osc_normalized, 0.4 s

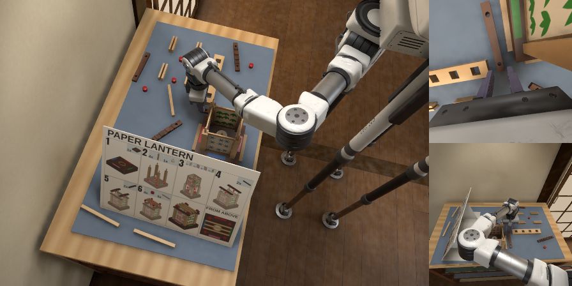R 656 124 854, -15 -1 -99, -2 100 0, 30. Base. Camera 575 753 1852, 1 -44 -90, -97 -21 10

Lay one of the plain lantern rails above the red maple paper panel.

[-0.002, 0.004, -0.031, -0.002, 0.007, 0.001, 0.46, 0.000, 0.000, 0.000]
